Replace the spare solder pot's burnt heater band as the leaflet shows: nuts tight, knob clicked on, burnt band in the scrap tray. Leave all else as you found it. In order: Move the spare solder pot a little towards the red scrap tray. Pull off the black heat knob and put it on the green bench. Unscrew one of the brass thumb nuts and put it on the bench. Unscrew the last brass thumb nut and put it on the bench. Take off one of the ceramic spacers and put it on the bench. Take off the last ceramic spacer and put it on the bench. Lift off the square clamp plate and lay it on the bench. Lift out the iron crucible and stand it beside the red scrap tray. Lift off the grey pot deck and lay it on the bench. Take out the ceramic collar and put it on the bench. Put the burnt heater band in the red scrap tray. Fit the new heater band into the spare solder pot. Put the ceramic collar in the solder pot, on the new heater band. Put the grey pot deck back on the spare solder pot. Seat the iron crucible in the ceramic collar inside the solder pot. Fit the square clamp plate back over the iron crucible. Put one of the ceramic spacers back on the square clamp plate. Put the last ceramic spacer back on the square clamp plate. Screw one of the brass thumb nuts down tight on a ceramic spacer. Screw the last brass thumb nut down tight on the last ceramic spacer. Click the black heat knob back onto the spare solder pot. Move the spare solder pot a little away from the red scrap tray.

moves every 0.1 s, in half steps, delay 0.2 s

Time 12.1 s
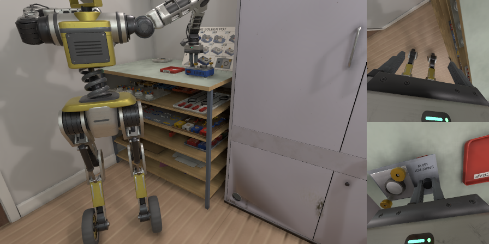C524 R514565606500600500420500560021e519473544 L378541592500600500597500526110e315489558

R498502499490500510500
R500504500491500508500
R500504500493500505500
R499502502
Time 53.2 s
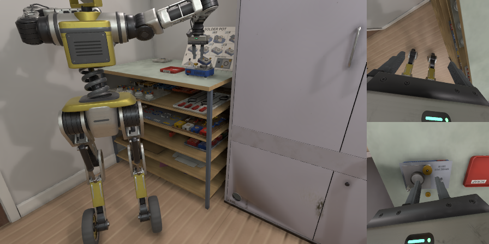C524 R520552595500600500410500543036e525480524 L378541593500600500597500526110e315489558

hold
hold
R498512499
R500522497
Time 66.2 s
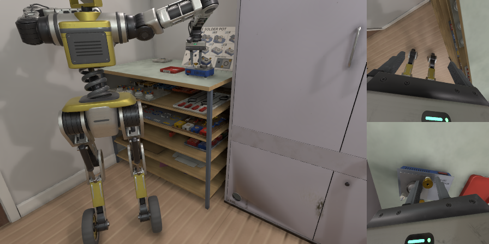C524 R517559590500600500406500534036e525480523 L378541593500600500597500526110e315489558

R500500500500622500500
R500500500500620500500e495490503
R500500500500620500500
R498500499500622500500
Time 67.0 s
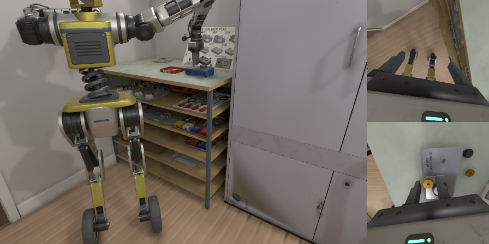C524 R517559590500600500552500585036e522474525 L378541592500600500597500526110e315489558

R500500500500528500500
hold
hold
R500500500500500500464
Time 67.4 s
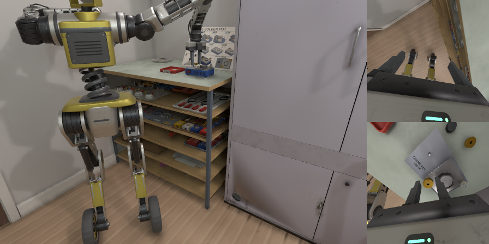C524 R517559590500600500589500546036e522472526 L378541593500600500597500526110e315489558

hold
hold
hold
R500500500500490500500
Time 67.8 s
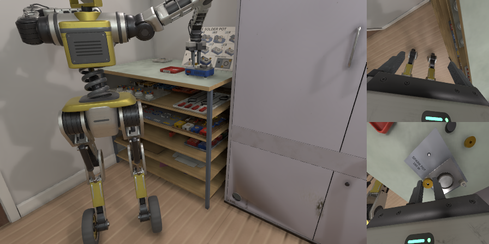C524 R517559590500600500589500546024e522472526 L378541593500600500597500526110e315489558

R500500500500450500500
R500500500500406500500
R500500500500384500500
R500500500502380501500e510522490
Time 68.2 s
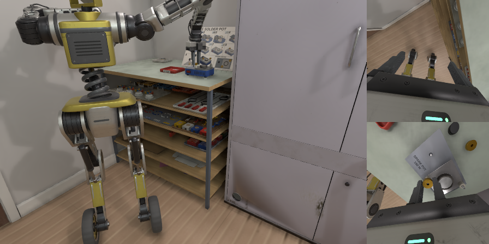C524 R517559590500600500581500558024e522472526 L378541593500600500597500526110e315489558

R500500500502378501500
R500500500502378501500
R500500500502380501500
R500500500502380501500
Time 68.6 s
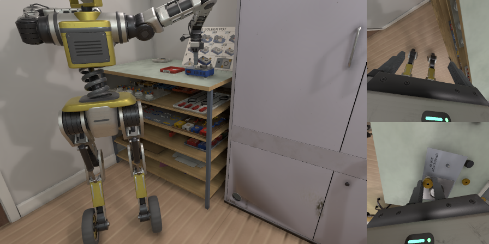C524 R517559590500600500520500598024e524476524 L378541593500600500597500526110e315489558

R500500500503378500500
R500500500503378500500e505516494
R500500500502380501500
R500500500502380501500
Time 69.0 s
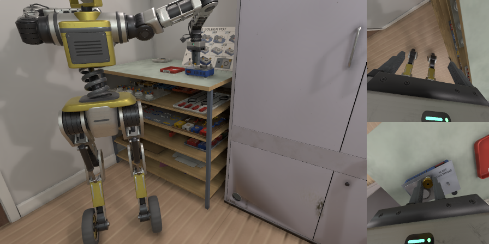C524 R517559590500600500428500569024e525479523 L378541593500600500597500526110e315489558

R500500500502378501500
R500500500500378500500
R500500500500378500500
R500500500500378500500e504514498
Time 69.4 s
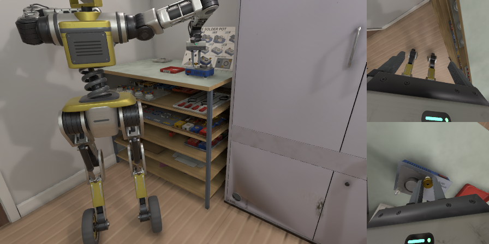C524 R517559590500600500401500488024e526481522 L378541593500600500597500526110e315489558

R500500500500380500500
R500500500500380500500
R500500500500378500500
R500500500500378500500
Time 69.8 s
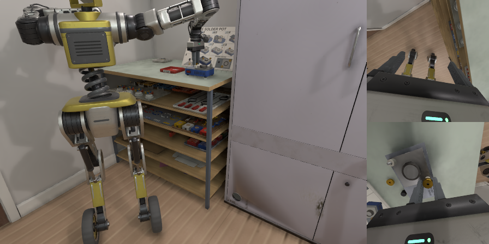C524 R517559590500600500446500416024e526483522 L378541593500600500597500526110e315489558

R500500500500378500500e502510497
R500500500500380500500
R500500500500380500500
R500500500500378500500
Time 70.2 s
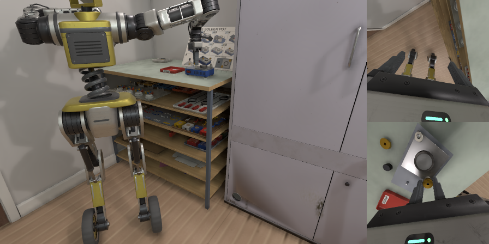C524 R517559590500600500531500405024e527485521 L378541593500600500597500526110e315489558

R500500500500378500500e503512500
R500500500500386500500
R500500500500428500500
hold
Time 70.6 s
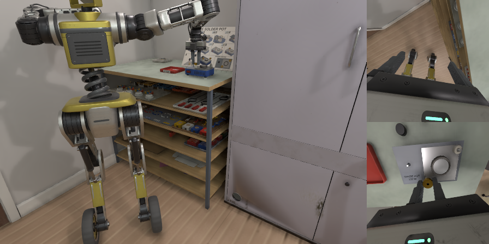C524 R517559590500600500593500464024e527486521 L378541593500600500597500526110e315489558

R500500500499496502500
hold
hold
R500500500500500500512
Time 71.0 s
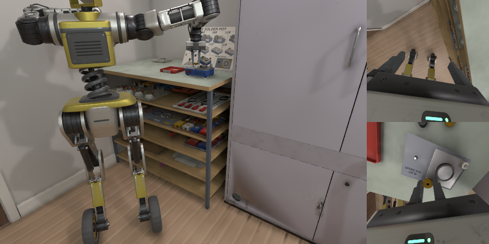C524 R517559590500600500600500495024e527487521 L378541593500600500597500526110e315489558

hold
hold
hold
R500500500500508500500
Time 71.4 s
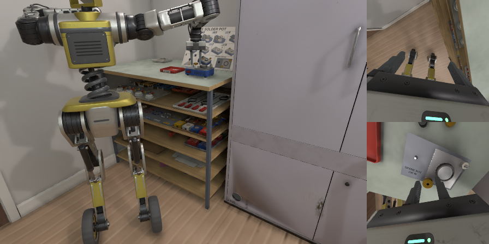C524 R517559590500600500600500496036e527487521 L378541593500600500597500526110e315489558

R500500500500550500500
R500500500500594500500
R500500500500616500500
R500500500500620500500e500498500
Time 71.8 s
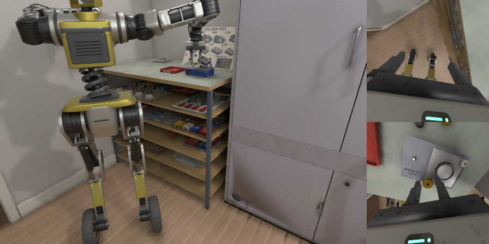C524 R517559590500600500598500481036e527487521 L378541593500600500597500526110e315489558

R500500500500620500500
R500500500500622500500
R500500500500622500500
R500500500500620500500
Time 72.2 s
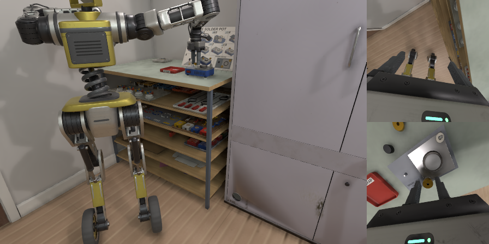C524 R517559590500600500550500413036e527486521 L378541593500600500597500526110e315489558

R500500500500620500500
R500500500500622500500e498496499
R500500500500622500500
R500500500500620500500
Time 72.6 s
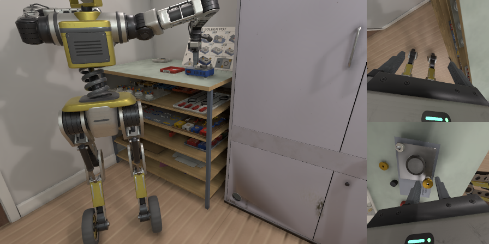C524 R517559590500600500475500403036e526483522 L378541593500600500597500526110e315489558

R500500500500620500500
R500500500500622500500
R500500500498622499500e498494506
R500500500498620499500
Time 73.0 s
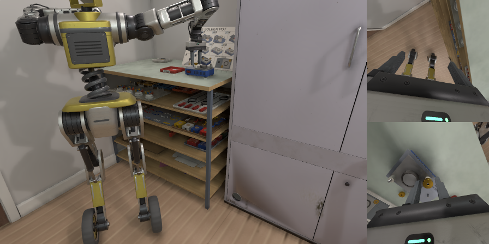C524 R517559590500600500405500469036e526482522 L378541593500600500597500526110e315489558

R500500500500620500500
R500498500500622500500
R498500499500622500500
R499500502500620500500e498492503
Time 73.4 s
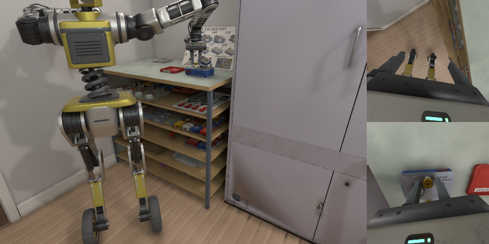C524 R517559590500600500416500554036e525480523 L378541593500600500597500526110e315489558

R500500500500620500500
R500500500500622500500
R500500500498622499500
R500500500499620502500
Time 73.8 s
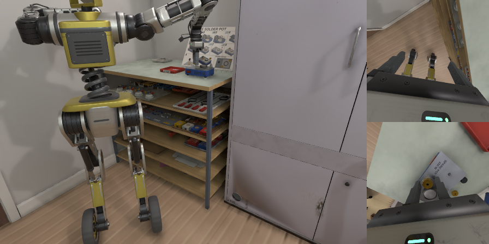C524 R517559590500600500488500599036e524477524 L378541593500600500597500526110e315489558

R500500500500620500500e493486505
R501500498500614500500
R500500500500572500500
hold
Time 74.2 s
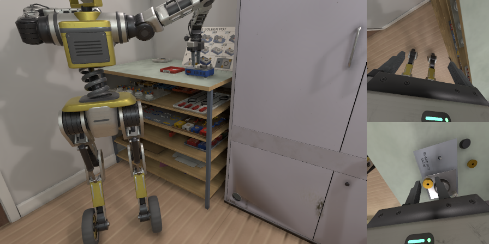C524 R517559590500600500569500572036e522473525 L378541593500600500597500526110e315489558

R500500500500504500500
hold
hold
R500500500500500500464
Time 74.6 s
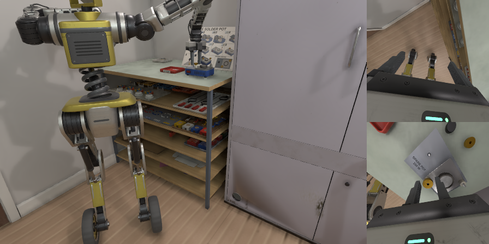C524 R517559590500600500589500546036e522472526 L378541593500600500597500526110e315489558

hold
hold
hold
R500500500500492500500
R500500500500450500500
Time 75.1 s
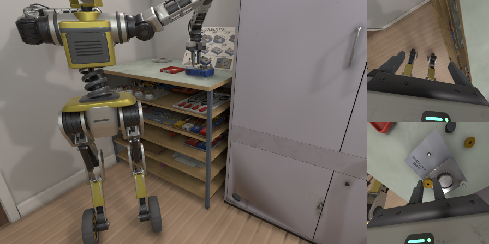C524 R517559590500600500589500546024e522472525 L378541593500600500597500526110e315489558

R500500500500406500500
R500500500500384500500
R500500500500380500500
R500500500500378500500e509522492
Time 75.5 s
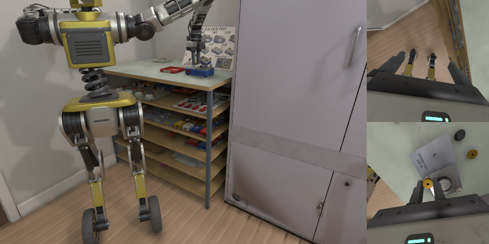C524 R517559590500600500568500573024e522473525 L378541593500600500597500526110e315489558

R498500499500378500500
R498500499500378500500
R498500499500380500500
R498500499502380501500
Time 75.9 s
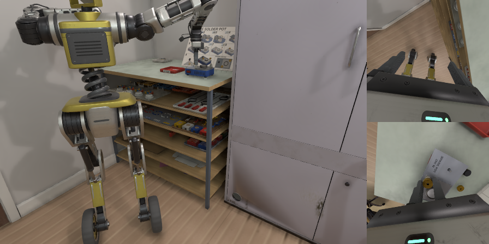C524 R517559590500600500486500599024e524477524 L378541593500600500597500526110e315489558

R498500499502378501500
R498500499500378500500e507518495
R498500499500378500500
R500500500500378500500
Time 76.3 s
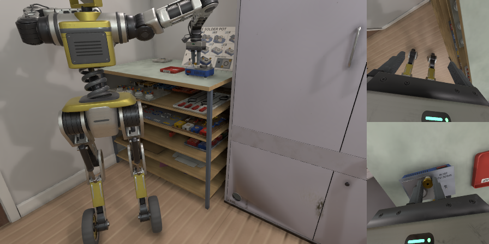C524 R517559590500600500415500552024e525479523 L378541593500600500597500526110e315489558

R500500500500380500500
R500500500500380500500
R500500500500378500500
R500500500500378500500
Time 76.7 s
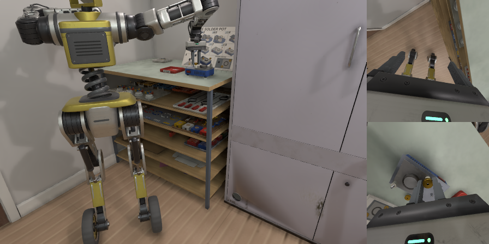C524 R517559590500600500406500467024e526482522 L378541593500600500597500526110e315489558

R500500500500380500500e504514495
R500500500500380500500
R500500500499378502500
R500500500499378502500
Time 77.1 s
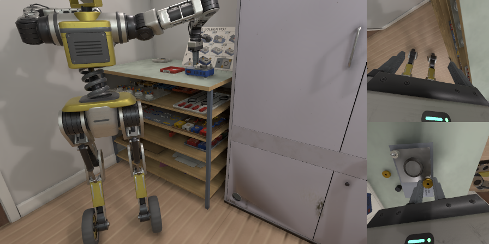C524 R517558590500600500466500406024e526484522 L378541593500600500597500526110e315489558

R500500500500378500500
R500500500500378500500
R500500500502380501500e502510497
R500500500502380501500
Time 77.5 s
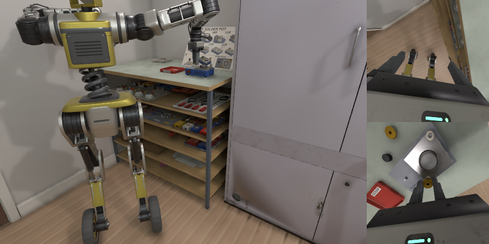C524 R517558590500600500552500414024e527485521 L378541593500600500597500526110e315489558

R500500500500386500500
R500500500500428500500
R500500500500472500500
hold
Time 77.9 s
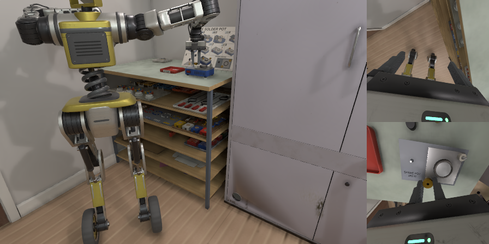C524 R517558590500600500599500484024e527487521 L378541593500600500597500526110e315489558

hold
R500500500500500500512
hold
hold
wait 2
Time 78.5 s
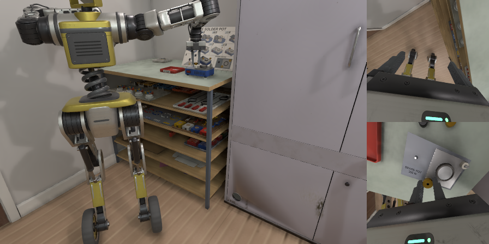C524 R517558590500600500600500496024e527487521 L378541593500600500597500526110e315489558

hold
R500500500500508500500
R500500500500548500500
R500500500500592500500
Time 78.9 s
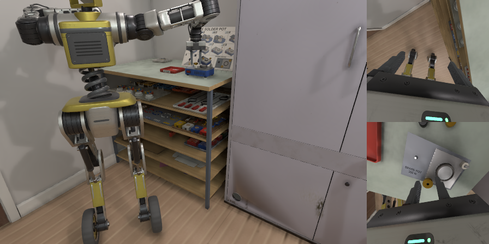C524 R517558590500600500600500496036e527487521 L378541593500600500597500526110e315489558

R500500500500612500500e500500500
R500498500500616500500
R500500500500618500500
R500500500500618500500
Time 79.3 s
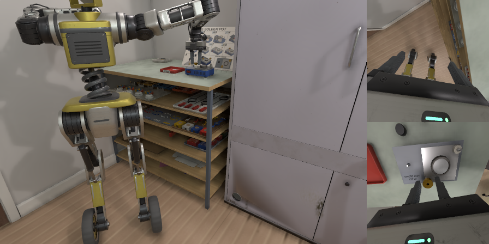C524 R517558590500600500583500445036e527486521 L378541593500600500597500526110e315489558

R500500500500618500500
R500500500500616500500
R500500500500616500500e499498502
R500500500500618500500
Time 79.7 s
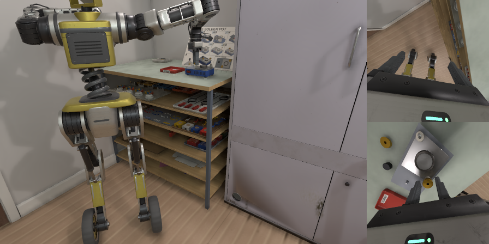C524 R517558590500600500512500401036e526484521 L378541593500600500597500526110e315489558

R500500500500618500500
R500500500500616500500
R499500502500616500500
R500500500500618500500e499496502
